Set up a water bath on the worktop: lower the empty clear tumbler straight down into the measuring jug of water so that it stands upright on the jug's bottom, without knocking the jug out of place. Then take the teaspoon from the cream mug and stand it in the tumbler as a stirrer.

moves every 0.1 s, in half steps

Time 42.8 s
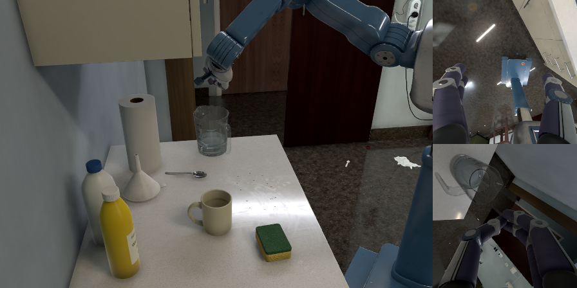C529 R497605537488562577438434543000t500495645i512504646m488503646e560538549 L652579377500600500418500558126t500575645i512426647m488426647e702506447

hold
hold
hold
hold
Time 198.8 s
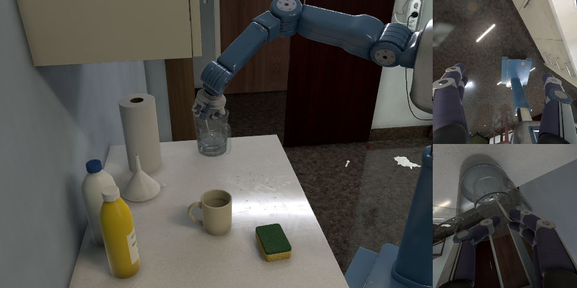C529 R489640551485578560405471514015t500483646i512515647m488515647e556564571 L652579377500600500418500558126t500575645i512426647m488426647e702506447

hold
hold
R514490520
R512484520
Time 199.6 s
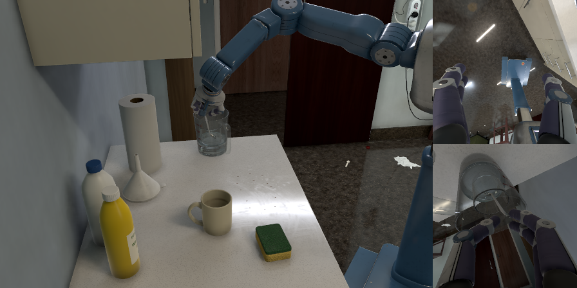C529 R488636551485578560405471514015t500483646i512515647m488515647e556562571 L652579377500600500418500558126t500575645i512426647m488426647e702506447

R504458506506500502500
R504456496508500502500
R506454484508502502500
R514460464508502502500
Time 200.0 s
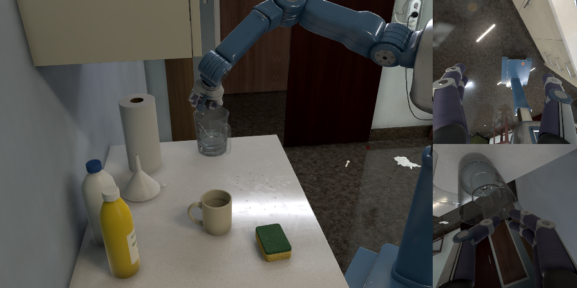C529 R487628546483575565406468513015t500483646i512515647m488515647e556554563 L652579377500600500418500558126t500575645i512426647m488426647e702506447

R522468446506500502500
R528472434506500500500
R530472430506500500500
R528472432506502500500
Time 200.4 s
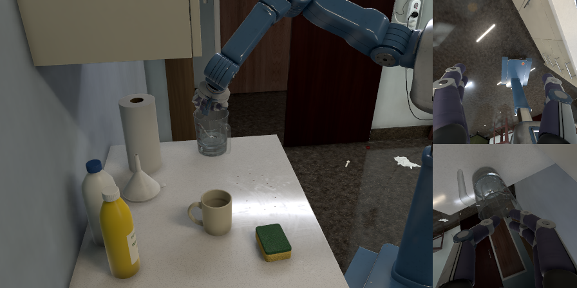C529 R492623530482571568406466510015t500483646i512515647m488515647e557543546 L652579377500600500418500558126t500575645i512426647m488426647e702506447

R526474436504502500500
R522478446504502502500
R518482460
R514486474502500500500
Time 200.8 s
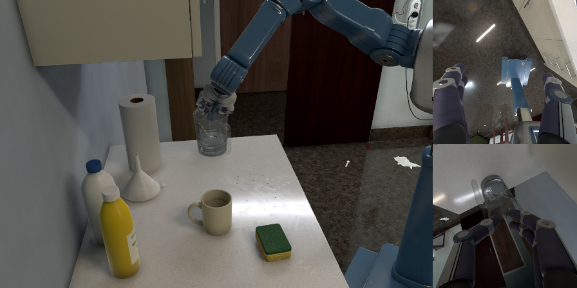C529 R495619518482569570407465510015t500483646i512515647m488515647e560538531 L652579377500600500418500558126t500575645i512426647m488426647e702506447

R510490490
R506492500
R504494508
hold
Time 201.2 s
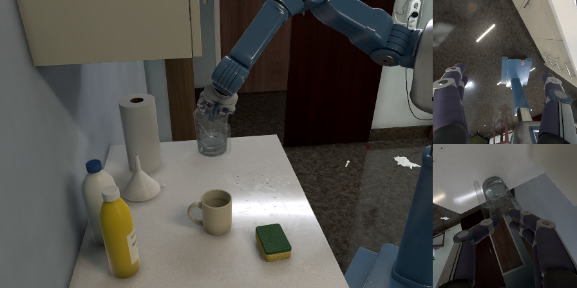C529 R496619516482569570407466509015t500483646i512515647m488515647e561538528 L652579377500600500418500558126t500575645i512426647m488426647e702506447

hold
hold
hold
hold
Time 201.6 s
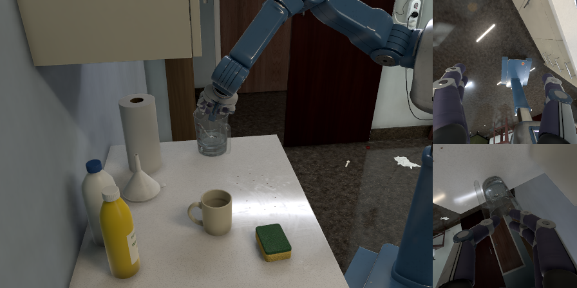C529 R496619516482569570407466509015t500483646i512515647m488515647e561538528 L652579377500600500418500558126t500575645i512426647m488426647e702506447

R504494512
hold
hold
hold
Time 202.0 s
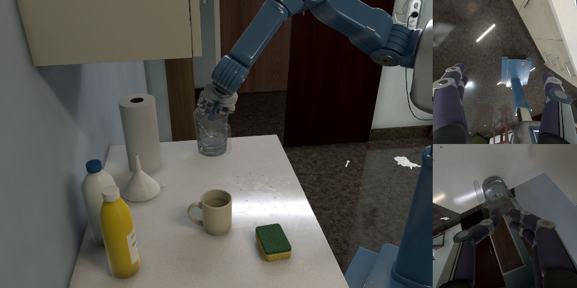C529 R496619516482569570407466509015t500483646i512515647m488515647e561538529 L652579377500600500418500558126t500575645i512426647m488426647e702506447

hold
hold
hold
Rt500495500i500505500m500506500
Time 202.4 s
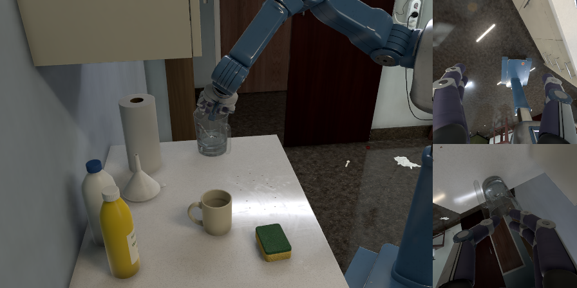C529 R496619516482569570407466509015t500483646i512515647m488515647e561538529 L652579377500600500418500558126t500575645i512426647m488426647e702506447

Rt500483500i500517500m500518500
Rt500481500i500519500m500520500
hold
hold
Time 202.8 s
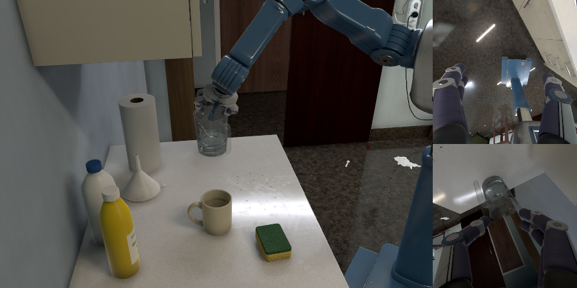C529 R496619516482569570407466509052t500465646i512533647m488534647e561538529 L652579377500600500418500558126t500575645i512426647m488426647e702506447

hold
hold
hold
hold
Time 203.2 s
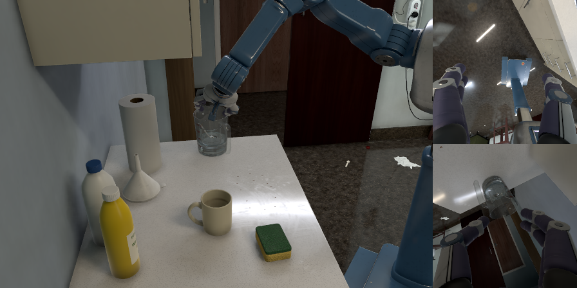C529 R496619516482569570407466509054t500464646i512535647m488535647e561538529 L652579377500600500418500558126t500575645i512426647m488426647e702506447

hold
hold
hold
hold
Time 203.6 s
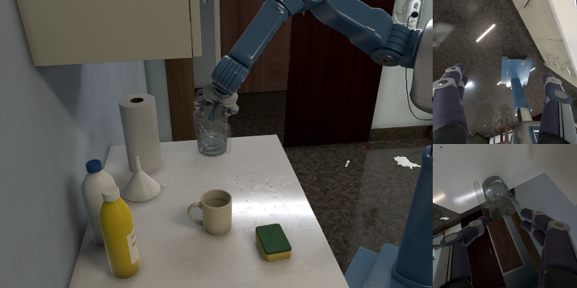C529 R496619516482569570407466509054t500464646i512535647m488535647e561538529 L652579377500600500418500558126t500575645i512426647m488426647e702506447

hold
hold
hold
hold
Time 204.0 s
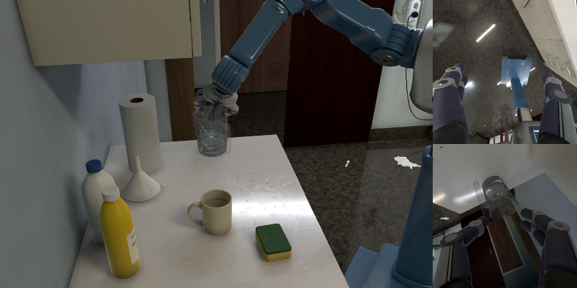C529 R496619516482569570407466509054t500464646i512535647m488535647e561538529 L652579377500600500418500558126t500575645i512426647m488426647e702506447

hold
hold
hold
hold
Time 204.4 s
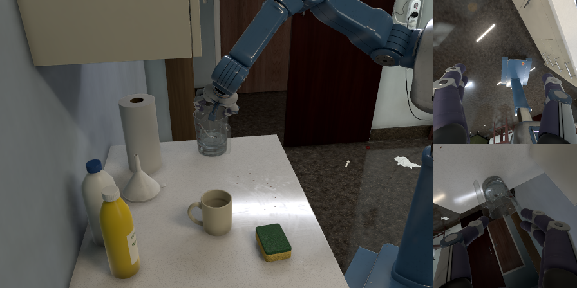C529 R496619516482569570407466509054t500464646i512535647m488535647e561538529 L652579377500600500418500558126t500575645i512426647m488426647e702506447

hold
hold
hold
hold
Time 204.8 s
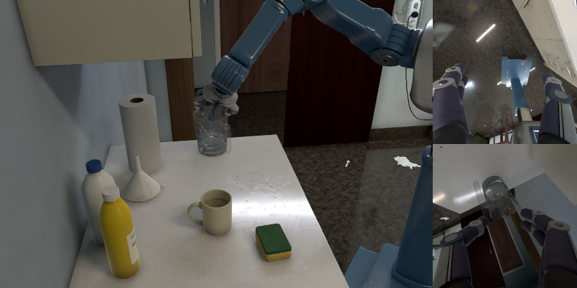C529 R496619516482569570407466509054t500464646i512535647m488535647e561538529 L652579377500600500418500558126t500575645i512426647m488426647e702506447

done
